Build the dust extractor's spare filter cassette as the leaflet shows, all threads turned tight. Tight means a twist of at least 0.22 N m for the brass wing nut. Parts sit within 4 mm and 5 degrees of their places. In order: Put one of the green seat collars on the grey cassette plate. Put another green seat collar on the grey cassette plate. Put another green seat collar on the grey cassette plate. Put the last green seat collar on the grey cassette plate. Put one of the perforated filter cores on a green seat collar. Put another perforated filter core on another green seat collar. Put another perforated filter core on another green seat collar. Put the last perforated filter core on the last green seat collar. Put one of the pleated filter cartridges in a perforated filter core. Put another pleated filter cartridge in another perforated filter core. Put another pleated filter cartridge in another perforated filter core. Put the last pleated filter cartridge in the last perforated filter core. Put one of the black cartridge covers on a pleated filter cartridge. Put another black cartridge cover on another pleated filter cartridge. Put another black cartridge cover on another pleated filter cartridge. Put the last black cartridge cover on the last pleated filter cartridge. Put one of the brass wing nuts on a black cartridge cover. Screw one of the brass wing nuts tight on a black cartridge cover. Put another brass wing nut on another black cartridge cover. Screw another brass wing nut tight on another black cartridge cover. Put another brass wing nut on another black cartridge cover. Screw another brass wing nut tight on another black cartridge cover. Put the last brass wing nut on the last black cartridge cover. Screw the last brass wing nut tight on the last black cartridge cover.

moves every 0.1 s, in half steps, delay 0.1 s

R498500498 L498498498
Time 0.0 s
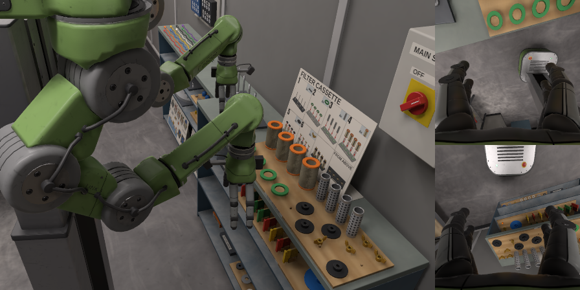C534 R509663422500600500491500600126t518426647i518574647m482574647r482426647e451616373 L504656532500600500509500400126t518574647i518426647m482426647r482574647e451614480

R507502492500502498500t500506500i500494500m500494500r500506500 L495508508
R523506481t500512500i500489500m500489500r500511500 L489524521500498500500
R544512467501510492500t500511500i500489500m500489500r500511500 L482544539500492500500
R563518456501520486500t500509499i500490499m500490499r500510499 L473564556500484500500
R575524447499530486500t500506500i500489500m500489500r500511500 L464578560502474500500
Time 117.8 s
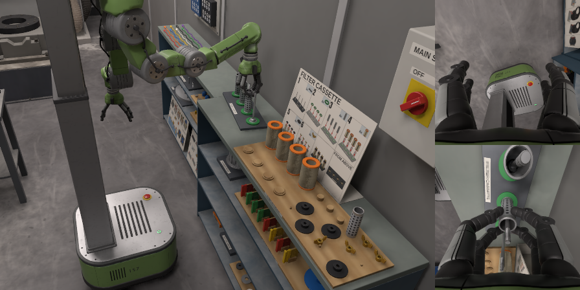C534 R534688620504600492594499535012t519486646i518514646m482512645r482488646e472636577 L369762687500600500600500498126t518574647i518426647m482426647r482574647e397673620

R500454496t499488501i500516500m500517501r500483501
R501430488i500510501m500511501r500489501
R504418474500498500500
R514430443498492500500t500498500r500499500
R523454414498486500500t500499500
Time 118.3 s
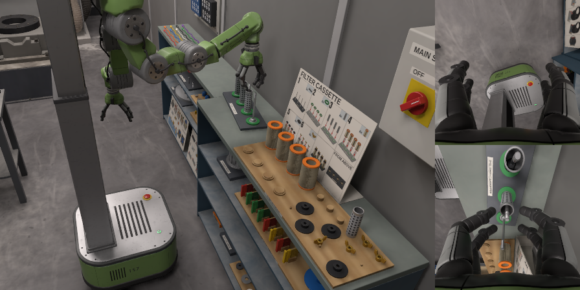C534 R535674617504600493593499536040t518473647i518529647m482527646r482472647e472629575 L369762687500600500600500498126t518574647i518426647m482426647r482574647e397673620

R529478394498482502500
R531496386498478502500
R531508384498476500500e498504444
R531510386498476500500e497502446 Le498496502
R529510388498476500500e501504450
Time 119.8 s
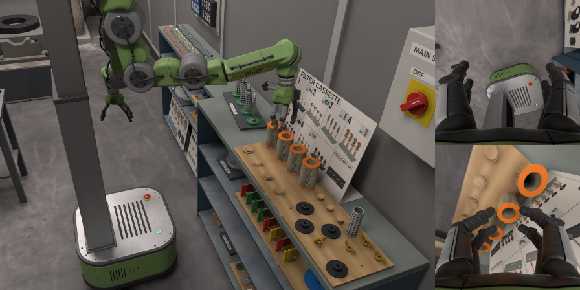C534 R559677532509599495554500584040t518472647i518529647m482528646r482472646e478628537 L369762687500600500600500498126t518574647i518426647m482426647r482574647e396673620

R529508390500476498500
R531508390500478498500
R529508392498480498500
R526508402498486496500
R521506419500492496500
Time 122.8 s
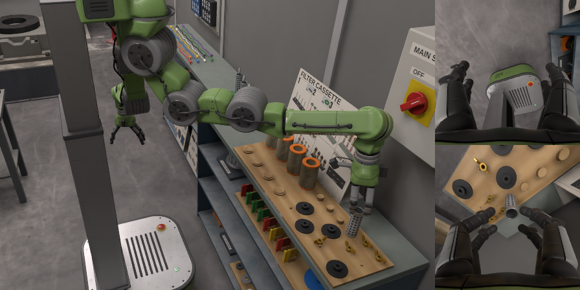C534 R595680442511599496533500594040t518472647i518529647m482528646r482472646e514622467 L393762634500600500600500499126t518574647i518426647m482426647r482574647e420674568

hold
hold
hold
hold
hold
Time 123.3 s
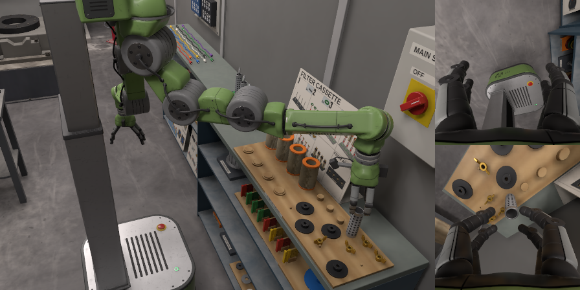C534 R595681441511599496533500594040t518472647i518529647m482528646r482472646e515622467 L393762634500600500600500499126t518574647i518426647m482426647r482574647e421673567

hold
hold
hold
hold
hold
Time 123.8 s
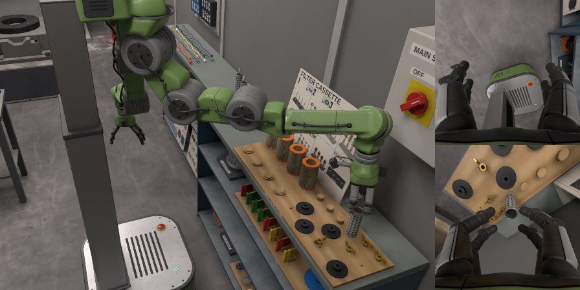C534 R595680441511599496533500594040t518472647i518529647m482528646r482472646e515622467 L393762634500600500600500499126t518574647i518426647m482426647r482574647e421673567

R504510506t500505500i500494500m500496500r500505500
R511522511
R509536509t500505500m500496500
R504540504t500503499i500496498m500496499r500503499
R498536502t500506498i500490497m500491498r500509498
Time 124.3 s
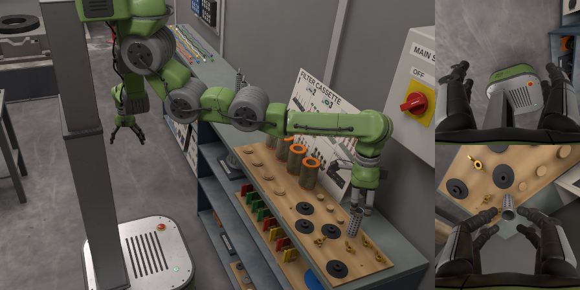C534 R597686442511599496533500594029t518477647i518523647m482524646r482477646e516624467 L393762634500600500600500499126t518574647i518426647m482426647r482574647e421673567

R498522500t500501500i500498500m500499500r500501500
R496512500t500503499i500495499m500496499r500505499
Rt500497501i500505501m500503501r500497501
Ri500504501
hold
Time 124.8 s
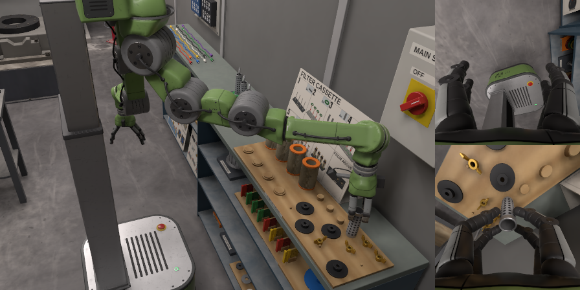C534 R597691442511599496533500594021t518481645i518518645m482519645r482481645e516626467 L393762634500600500600500499126t518574647i518426647m482426647r482574647e421673567

hold
hold
R498496502
R496496504
hold
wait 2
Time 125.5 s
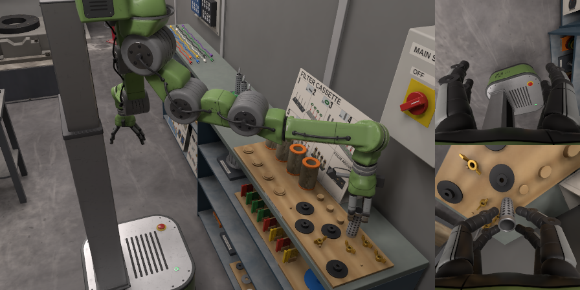C534 R597691443511599496533500594027t518478646i518522647m482521646r482479646e516626468 L393762634500600500600500499126t518574647i518426647m482426647r482574647e421673567

Rt500502500i500497500m500498500r500502500
Rt500508500i500492500m500493500r500507500
Rt500504500i500497500m500498500r500502500
Rt500504499i500493498m500494498r500506498
Rt500501500i500498500m500499500r500501500
Rt500504501i500496501m500497501r500503501
Rt500503501i500497501r500502501
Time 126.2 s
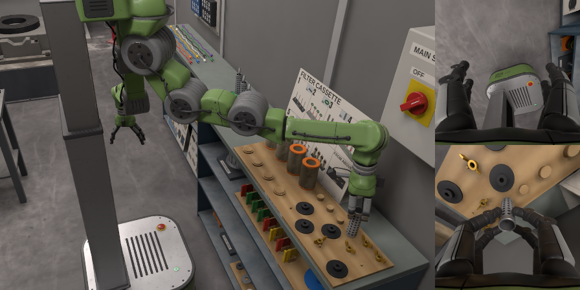C534 R597691443511599496533500594014t518484646i518515646m482516646r482484646e516626468 L393762634500600500600500499126t518574647i518426647m482426647r482574647e421673567

Rt500504500m500496500r500504500
Ri500497499m500497499
Rt500506498i500491497m500492497r500508497
Rt500510495i500485493m500486494r500514494
Rt500511495i500484492m500485493r500515493
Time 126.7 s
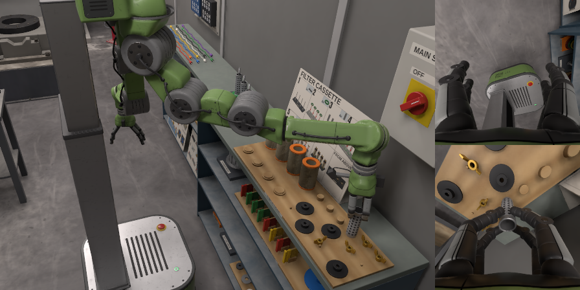C534 R597691443511599496533500594006t518489646i518511646m482513646r482487646e516626468 L393762634500600500600500499126t518574647i518426647m482426647r482574647e421673567

R498494502t500509496i500487494m500488495r500513494
R498478502i500487494
R498458502m500488495
R492440506
R485434517
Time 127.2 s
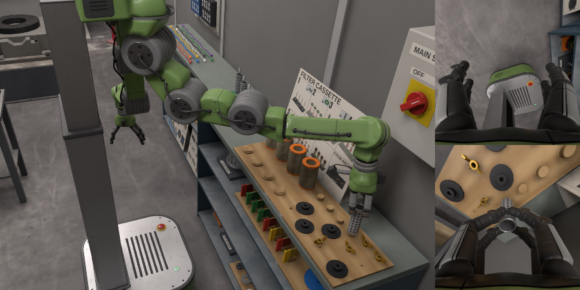C534 R597687443511599496533500594001t519492645i518509645m482510645r482489645e516625468 L393762634500600500600500499126t518574647i518426647m482426647r482574647e421673567

R466440540
R448448563
R441454582t499505498i500489495m500490496r500511496e449506543 Le500500498
R448456591e457498545
R456458597t499504498i500490495e465492544 Le498498502
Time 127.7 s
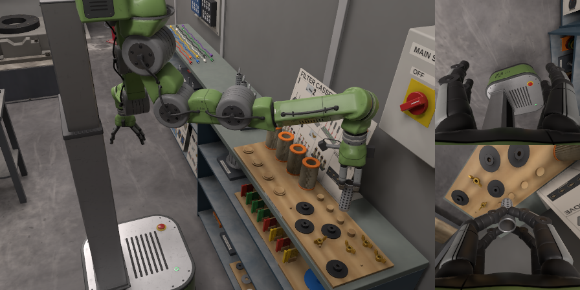C534 R587671457513599496533500594000t519493645i518508645m482510645r482489645e504625477 L393762634500600500600500499126t518574647i518426647m482426647r482574647e421673567

R462458601500500504500m500491497r500511496
R466460602i500491496r500510496
R470458602t499504498m500492497
R470460602
R471460604
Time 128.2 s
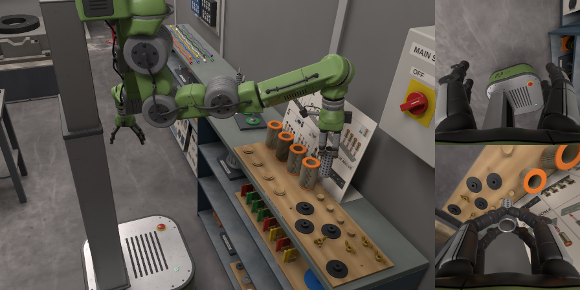C534 R578661483512599495534500594000t519492645i518508645m482510645r482488646e497622488 L393762634500600500600500499126t518574647i518426647m482426647r482574647e421673567

R469462604502500504500
R469464604
R468464602
R469466604
R467466604
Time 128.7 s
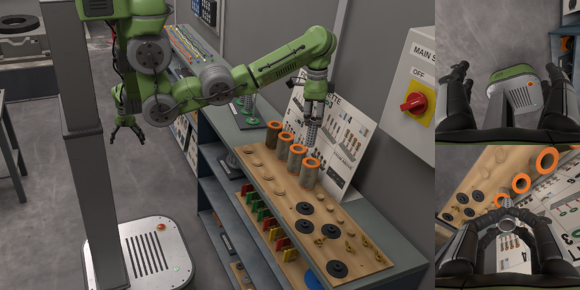C534 R572653507510599496534500594000t519492645i518508645m482510645r482488646e495619496 L393762634500600500600500499126t518574647i518426647m482426647r482574647e421673567

R466466602
R466468600502500502500
R468466602
R466468600
R462468601
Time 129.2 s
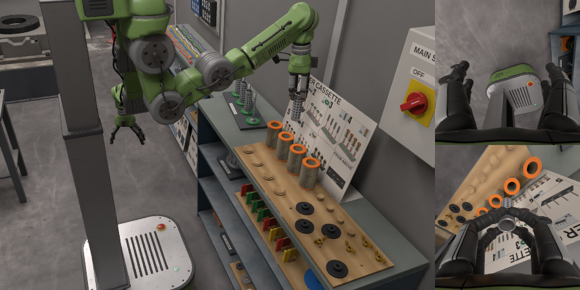C534 R564644534510599496534500594000t519492645i518508645m482510645r482488646e493613507 L393762634500600500600500499126t518574647i518426647m482426647r482574647e421673567

R460468599500500502500
R458468599
R456470597
R456472597
R456476599
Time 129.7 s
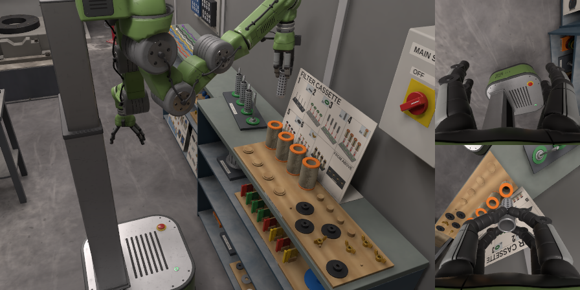C534 R554636560509600496534501594000t519492645i518508645m482510645r482488646e492605520 L393762634500600500600500499126t518574647i518426647m482426647r482574647e421673567

R456482599504500502500
R456494601
R458506599
R462530593e496520558
R467550580e495534548 Le500502498
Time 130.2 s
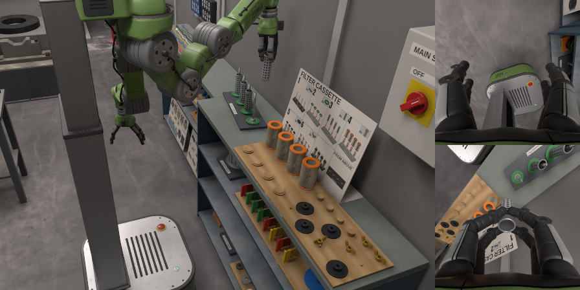C534 R542634589508600496534501594000t519492645i518508645m482510645r482488646e491602538 L393762634500600500600500499126t518574647i518426647m482426647r482574647e421673567

R477566556502498500500e494542530
R486566531e495548514 Le500500500
R495556510e496542502
R498534502e498532500 Le500498500
R498516498
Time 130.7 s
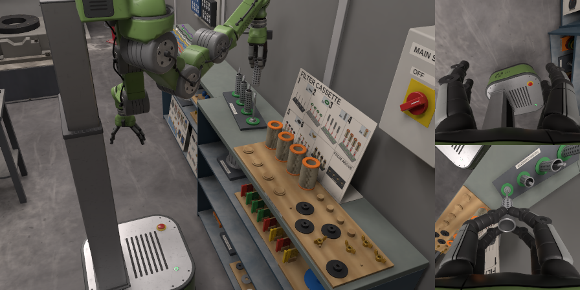C534 R538649601507600496533501594000t519492645i518508645m482510645r482488646e490611543 L393762634500600500600500499126t518574647i518426647m482426647r482574647e421674567

hold
R500500496
hold
hold
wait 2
R500498494
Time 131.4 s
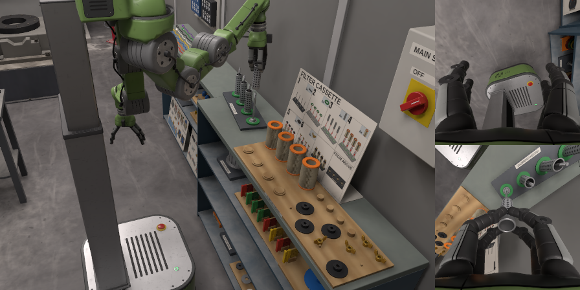C534 R538651601508600497533500594000t519492645i518508645m482510645r482488646e490612543 L393762634500600500600500499126t518574647i518426647m482426647r482574647e421674567

hold
hold
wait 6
R498516496500500498500
R498536496
R498564496498500498500
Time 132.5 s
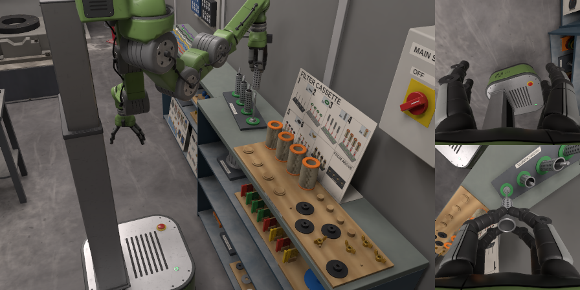C534 R538653600508600497533500594000t519492645i518508645m482510645r482488646e490615542 L393762634500600500600500499126t518574647i518426647m482426647r482574647e421674567

R498582498
R498596498500500498500
R498598498
R498588496
R498576496
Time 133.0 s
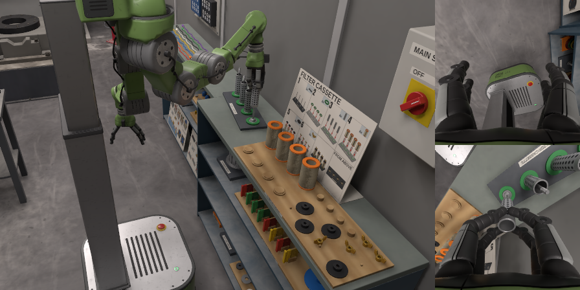C534 R538676600509599495533501594000t519492645i518508645m482510645r482488646e488631541 L393762634500600500600500499126t518574647i518426647m482426647r482574647e421674567

R500552498502500498500
R500532498e496514498
R498520498e498506498
R498518496e498506498
hold
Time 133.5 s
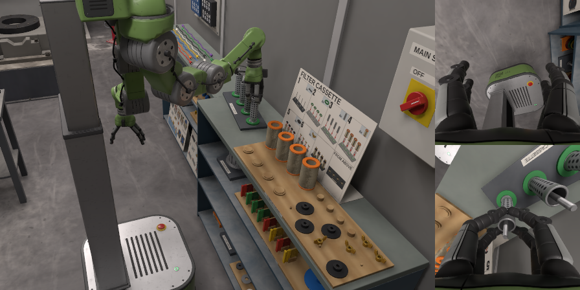C534 R538687600510599496533501594000t519492645i518508645m482510645r482488646e487635540 L393762634500600500600500499126t518574647i518426647m482426647r482574647e421673567

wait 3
R498498498
hold
R498498500
hold
R498498498
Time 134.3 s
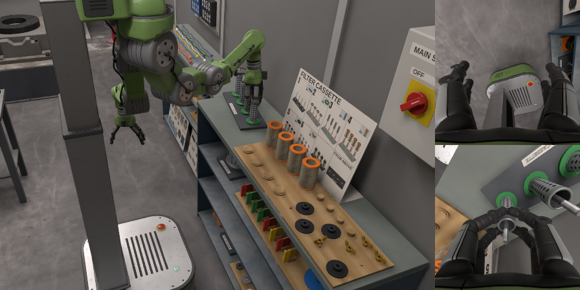C534 R538688600510599496533500594000t519492645i518508645m482510645r482488646e487635540 L393762634500600500600500499126t518574647i518426647m482426647r482574647e421673567

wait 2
Rt499503498i500492496r500509496
R500500498t499494501i500502500m500502500r500500499
Rt499477503i500522502m500521502r500481502
R498502498t499470502i500535501m500533501r500469501
R498500496t500470501i500533501m500531501r500469501
